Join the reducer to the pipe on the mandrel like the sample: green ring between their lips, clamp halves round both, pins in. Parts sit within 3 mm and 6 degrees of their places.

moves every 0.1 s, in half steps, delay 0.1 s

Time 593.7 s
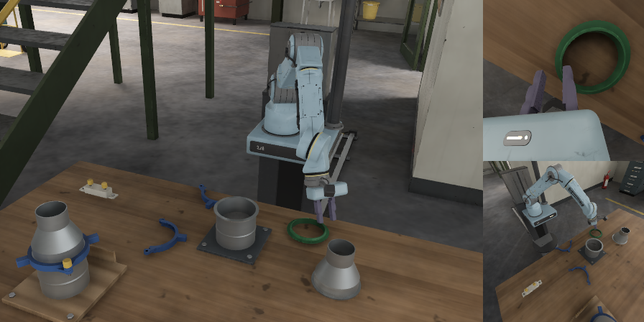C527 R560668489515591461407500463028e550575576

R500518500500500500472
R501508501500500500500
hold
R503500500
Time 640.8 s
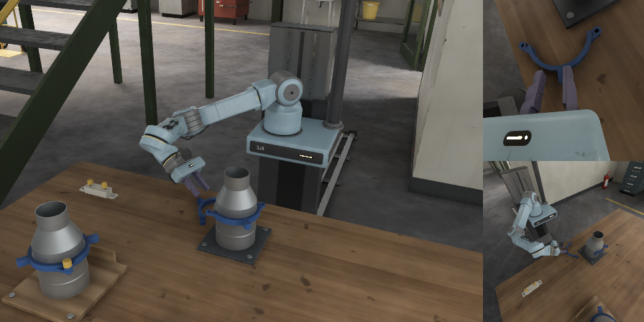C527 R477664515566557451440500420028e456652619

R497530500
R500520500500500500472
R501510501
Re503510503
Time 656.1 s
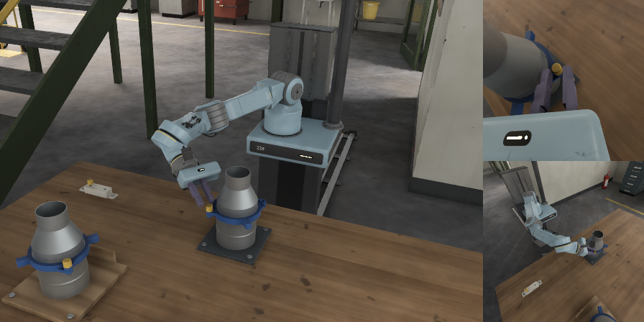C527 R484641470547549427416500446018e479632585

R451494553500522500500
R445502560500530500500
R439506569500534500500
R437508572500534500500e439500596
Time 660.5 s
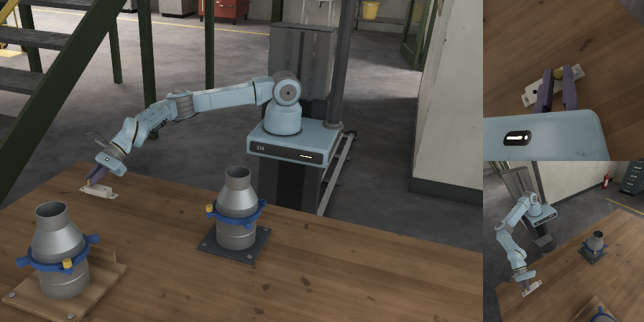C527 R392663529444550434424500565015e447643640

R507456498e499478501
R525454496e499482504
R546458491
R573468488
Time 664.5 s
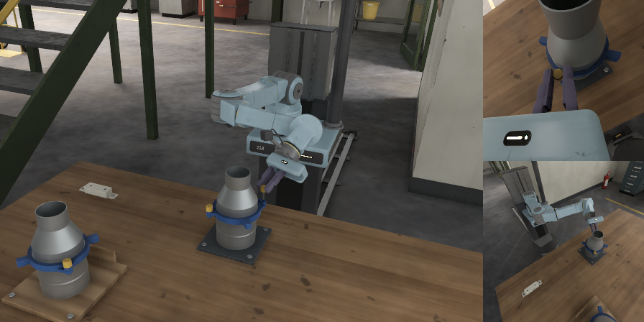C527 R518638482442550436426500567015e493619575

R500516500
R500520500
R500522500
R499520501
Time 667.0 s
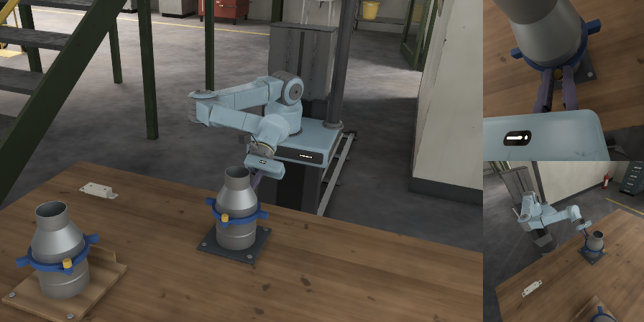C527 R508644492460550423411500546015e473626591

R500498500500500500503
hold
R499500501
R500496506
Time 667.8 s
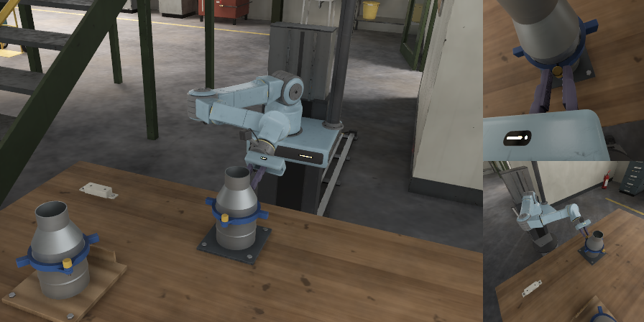C527 R508642494460550423411500546018e472624592

R519460553e489466517
R517456559e487458523
R515454563e487452526
R514462553e490456523
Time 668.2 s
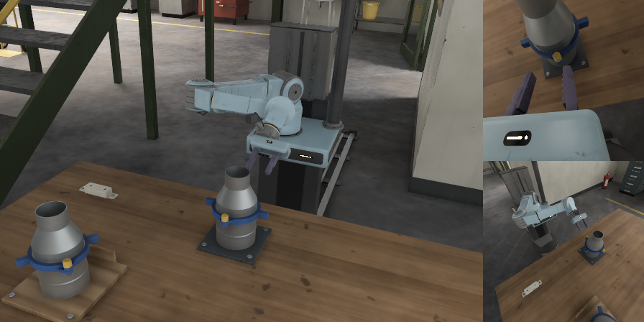C527 R512634505460550423411500546050e469617596

R507474536e495466517
R504486520
R500494508
hold
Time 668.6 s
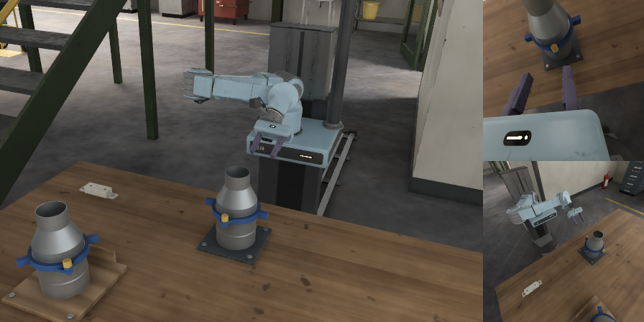C527 R514628514460550423411500546050e467610600

R500500500
hold
hold
hold
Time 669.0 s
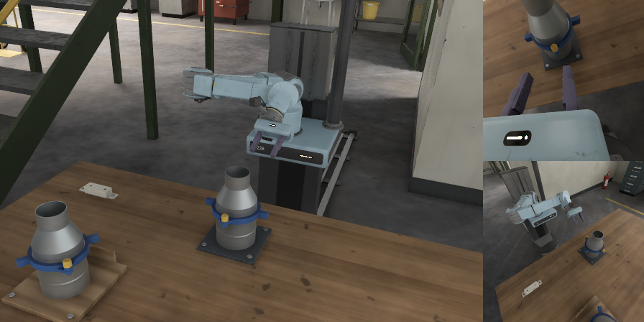C527 R514628514460550423411500546050e467609600

hold
hold
hold
hold
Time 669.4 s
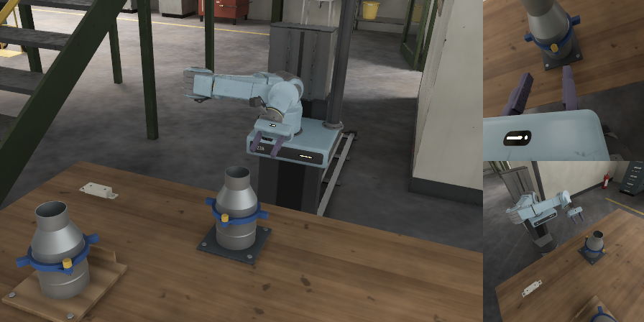C527 R514628514460550423411500546050e468609600

done
